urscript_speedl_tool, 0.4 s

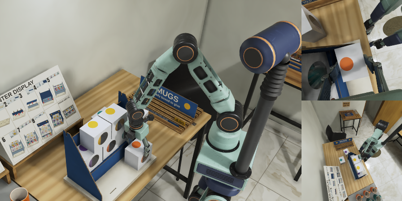R 53 1301 1200, 11 98 14, 80 0 -60, 83. Base. Camera 1388, 6 64 77, 100 -9 0

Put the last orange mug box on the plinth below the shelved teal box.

speedl(in_tool([0.000, 0.000, 0.005, 0.00, 0.00, 0.00]), a=5)
rq_move(107)
set_base([0.000, 0.000, 0.000])
